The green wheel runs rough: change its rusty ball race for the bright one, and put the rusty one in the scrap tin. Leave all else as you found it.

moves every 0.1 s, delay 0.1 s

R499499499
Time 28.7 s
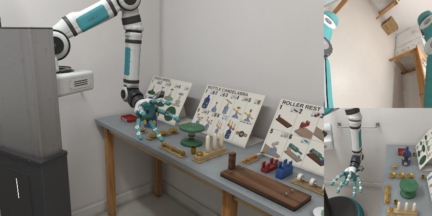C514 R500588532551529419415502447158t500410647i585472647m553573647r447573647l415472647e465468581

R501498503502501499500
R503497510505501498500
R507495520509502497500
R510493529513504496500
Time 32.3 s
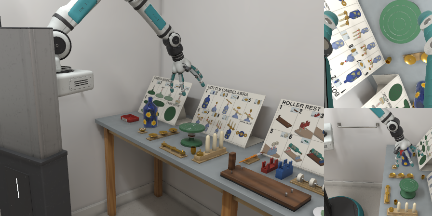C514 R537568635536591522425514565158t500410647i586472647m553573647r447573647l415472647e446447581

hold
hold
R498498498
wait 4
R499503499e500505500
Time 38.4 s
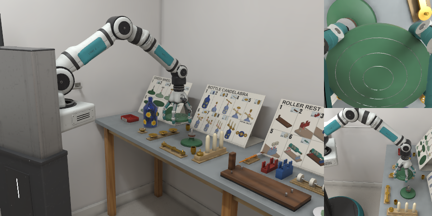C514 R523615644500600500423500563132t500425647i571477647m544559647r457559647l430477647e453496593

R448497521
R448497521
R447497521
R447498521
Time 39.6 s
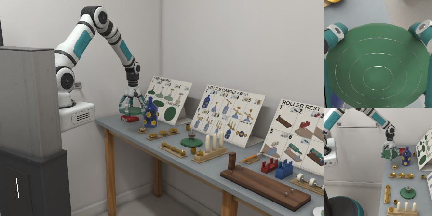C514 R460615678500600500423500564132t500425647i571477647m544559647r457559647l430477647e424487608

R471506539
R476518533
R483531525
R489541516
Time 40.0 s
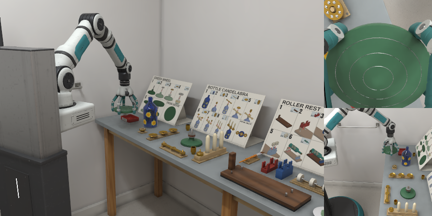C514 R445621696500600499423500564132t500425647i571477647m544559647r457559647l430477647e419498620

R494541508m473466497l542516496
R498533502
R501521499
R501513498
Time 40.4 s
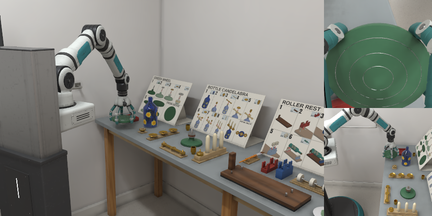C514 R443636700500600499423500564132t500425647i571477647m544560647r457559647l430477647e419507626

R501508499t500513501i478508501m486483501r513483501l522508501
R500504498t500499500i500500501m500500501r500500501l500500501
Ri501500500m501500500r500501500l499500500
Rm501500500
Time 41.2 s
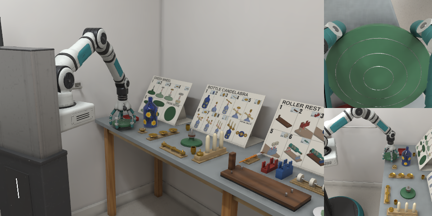C514 R443641700500600500423500563139t500422647i574476647m546562647r455562647l427476647e420510627

R501499499i505499500l494498500
R502499499m501503500l497500500
hold
Ri499500500
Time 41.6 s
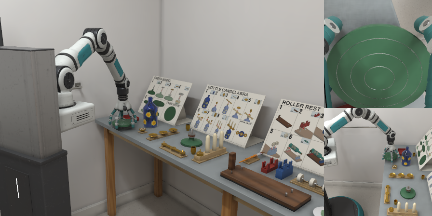C514 R443641700500600500423500563151t500417647i580474647m549568647r451568647l420474647e420510627

Rl501500500
hold
R500496498
R500485498
R501471498t500501500i499500500m500499500r501499500l502501500
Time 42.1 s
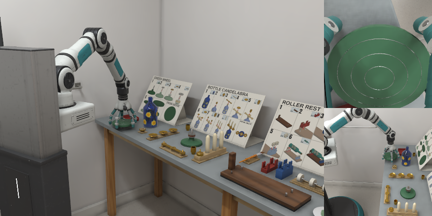C514 R443640699500600500423500563151t500417647i579474647m549568647r451568647l421474647e420510627

R503460495501500499500t500504500i495502500m498496500r503497500l505502500
R507456489503500498500t500508500i492503500m496494500r504494500l508502500
R513463479505500497500t500510500i490503500m494492500r505492500l509503500
R520475469507500496500t500509500i490503500m494492500r506491500l510503500
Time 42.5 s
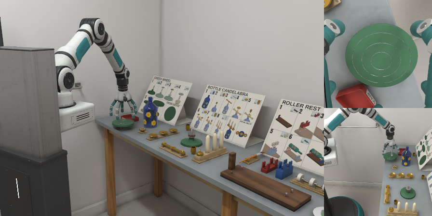C514 R446622695503600505423499563136t500424647i571477647m545562647r455562647l429477647e419495618

R526486461509500494500t500506499i490503500m494492499r506491499l510503500
R532493456510500493500t500505500i489503500m494491500r506492500l511504500
R535496455509500493500t500505500i489504500m493491500r506492500l511504500
R538497457508500493500t500507500i489504500m493491500r507491500l511504500
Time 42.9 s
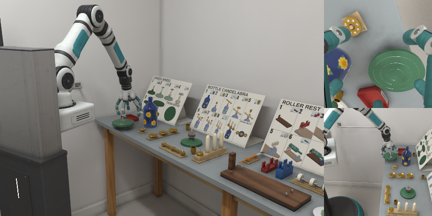C514 R458619681510598517423497563117t500431647i560480647m539553647r461553647l440480647e421485607

R541497461506500494500t500508500i489504500m493491500r507491500l511503500
R543497464505500495500t500508500i489503500m493491500r507491500l511503500
R546498467503500495500t500508500i489503500m493491500r507491500l511504500
R548498470501501495500t500508500i489504500m493490500r507490500l511504500
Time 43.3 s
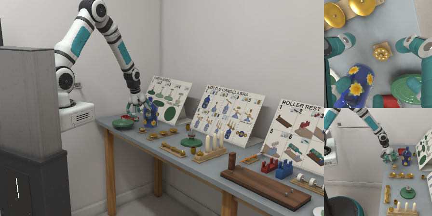C514 R476618665518595526422498563093t500441647i547485647m530542647r469542647l453484647e426480597

R550499474499501496500t500509500i488504500m493490500r507490500l512504500
R551499476498501497500t500510500i489504500m493490500r507490500l511503500
R552500477497501499500t500511500i495502500m497496500r504494500l505501500
R552500477496501501500t500511500i496501500m497496500r503496500l504501500
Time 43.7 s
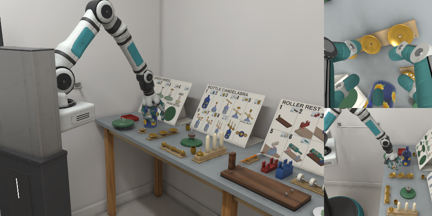C514 R497618655523594524423502563067t500452647i534489647m522531647r478531647l466489647e435481592

R552500478494500503500t500511500m498497500r502497500
R552501478493500504500t500506500
R552502478492500506500t500506500
R551502478492500508500t500504498i495502498m496495498r504495498l506502498
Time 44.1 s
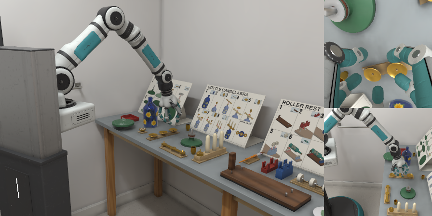C514 R520618645517597516423504563054t500464647i532490647m520528647r480528647l468489647e447488590

R550503479491500509500t500503500i499500500m499499500r501499500l501500500
R547504481491500510500t500501500i501500500l499500500
R535506485493501508500
R523506490495501505500m501501500r499501500
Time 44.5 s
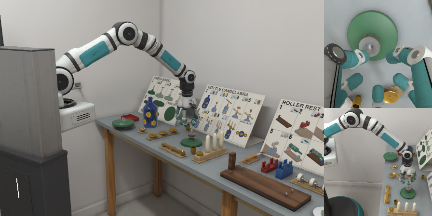C514 R540620637503600503422500563048t500467647i531490646m519526647r481526647l470490646e461503590

R511503495
hold
hold
hold
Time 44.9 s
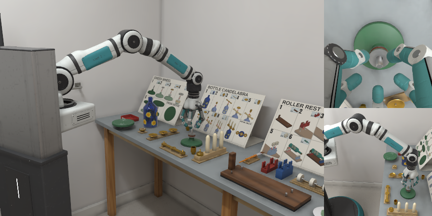C514 R545622635500600500423500564050t500467647i532490647m519527646r481526646l468490647e466512591

hold
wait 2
R498499501
hold
hold
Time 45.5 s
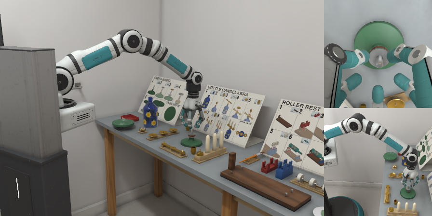C514 R545622635500600500423500564050t500467647i532490647m519527646r481527646l468490647e466512591

hold
R499506499
R499513499
R499520499
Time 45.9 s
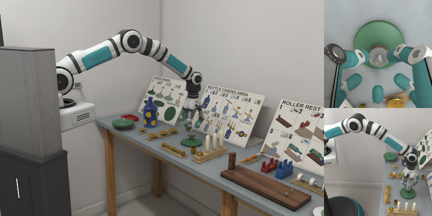C514 R544623635500600500423500563050t500467647i532490647m519527646r481527646l468490647e466512591

R499521499
R498519499
R499513500t500502500i498500500m499499500r501499500l502501500
R499508500t500506500i495501500m497496500r503496500l505502500
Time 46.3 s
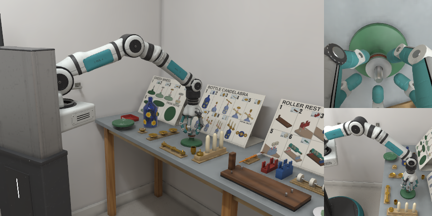C514 R544633635500600500423500564050t500467647i532490647m519527646r481527646l468490647e468518592

R499503499t500509500i492503500m495493500r505493500l508503500
R499500499t500505500i495502500m497496500r503496500l505501500
Rt500505500i495502500m497496500r503496500l505501500
Rt500502499i498500499m499498499r501499499l502500499
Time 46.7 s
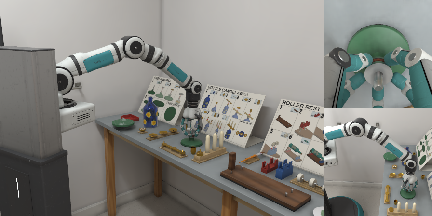C514 R544634635500600500423500564037t500474647i526492647m516522647r484521647l475492647e468518592

Rt500507497i492503496m495493496r505493496l508503496
R499498500t500511495i485505493m491487493r509488493l514505493
R499491500t500514493i482506490m489484490r511485491l517506491
R499482500t500509496i488504494m493489494r507490495l511504495
R499475500
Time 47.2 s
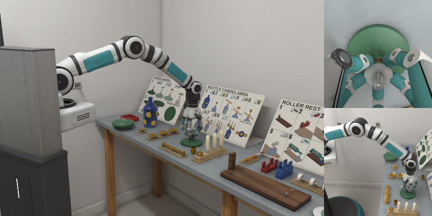C514 R544632635500600500423500564034t500476646i524492646m515521646r486520646l477492646e467516592

R498473500i489505495r506490495
R492474504502499499500t500510495i487506494m492488494r507488494l512505494
R484480508503499497500t500509496i489505495m493489494r506490495l510504495
R472486515506500494500
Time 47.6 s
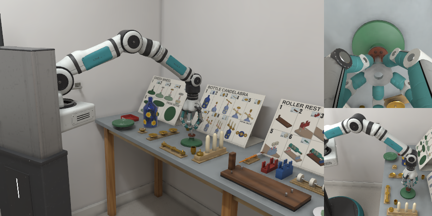C514 R543623636501600501422500563034t500476646i524492646m515521646r486520646l477492646e465511591

R461490521508500491500
R455493525509500490500
R454495526508500491500
R455497526506500494500
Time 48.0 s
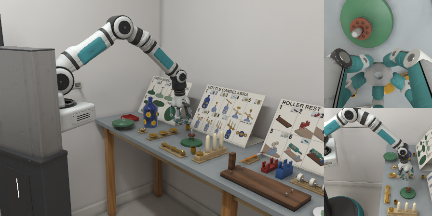C514 R526619646514598513423503563034t500476646i524492646m515521646r485520646l477492646e451492592

R455497526505500496500
R456498526
R456499526500500500500
R456500527498500502500
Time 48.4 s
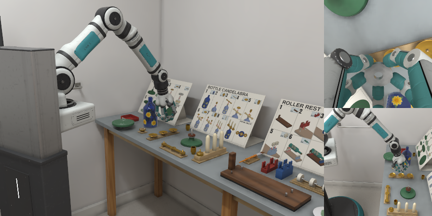C514 R510618656520596519423504563034t500476646i524492646m515521646r485520646l477492646e443488594

R456500527496500505500
R456501527494500508500t500510495i487506494m493487493r507488494l512506494
R457503527492500509500t500511494i485507492m492485492r508486492l513506493
R459506526491500510500t500513494i484507492m491484491r509485492l515507492
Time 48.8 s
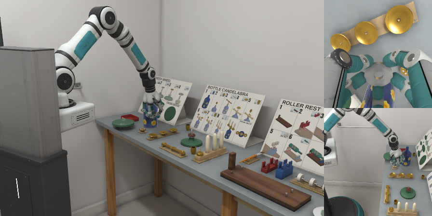C514 R491619668514598513423503563034t500476646i524492646m515521646r485520646l477492646e436488601

R464509523492500510500r509485491
R475511516494500507500t500512494
R486511508497500504500t500510495i487506493m492486492r508487493l512506494
R494507502t500508496i489505495m494488494r506489495l510505496
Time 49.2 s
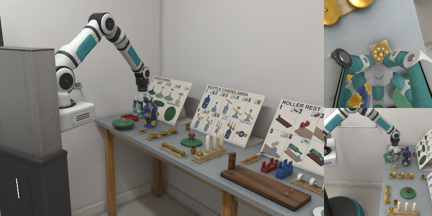C514 R475623677502600501423501563034t500476646i524492646m515521646r485520646l477493646e433494610

hold
Rl510505495
Ri490506495
hold
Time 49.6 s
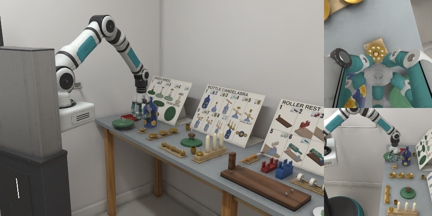C514 R474625678500600500423500563034t500476646i524492646m515521646r485520646l476492646e433496612

hold
R501498499
R501498498
R501499498
hold
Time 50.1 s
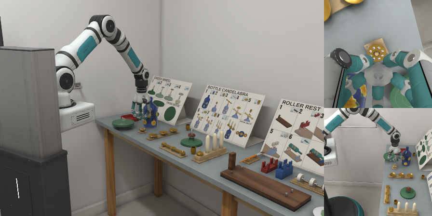C514 R474625678500600500423500563034t500476646i524492646m515521646r485520646l476492646e433496612

hold
hold
R500509500
R501520500
R501531501
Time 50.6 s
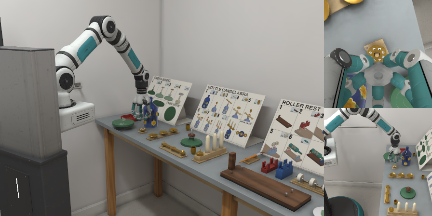C514 R474627678500600500423500563034t500476646i524492646m515521646r485520646l476492646e433497612

R501535500
R501529500
R501516499t500507497i491504496m495490495r506491495l508504496
R500506499t500502499i497501499m498497499r502497499l503501499
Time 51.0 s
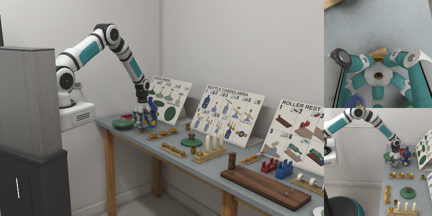C514 R475640679500600500423500563034t500476646i524492646m515521646r485520646l476492646e436505617

R499502499t500499500i501500500m500501500r499500500l499500500
R500501499r499501500
Rt500499500i501500500m501500500l499500500
Rm501500500r500501500
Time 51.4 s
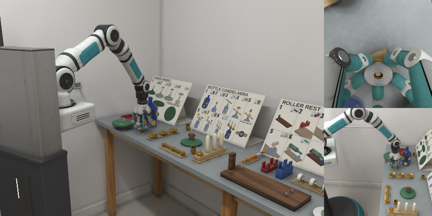C514 R475642679500600500423500563038t500474646i526492646m515523647r484522647l475492646e437506617

Rt500497500i503499500m502502500r498502500l497499500
Rt500494500i506498500m504505500r496505500l495498500
Rr497504500l495498500
Rt500496500i503499500m502502500
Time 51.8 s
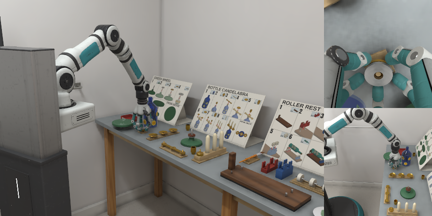C514 R475642679500600500423500563046t500470647i530491646m518525647r482525646l472491646e437506617

hold
R500493499l499500500
R500483499
R502470497
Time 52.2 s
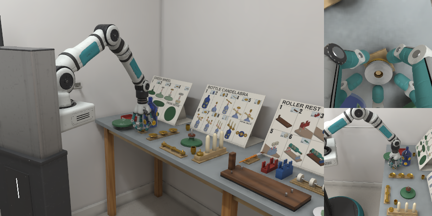C514 R475639679500600500423500563050t500467647i531490647m519527647r481526647l469490647e436504617

R506460495501500499500
R513460490503500497500
R521469484505500495500
R531481478507500492500
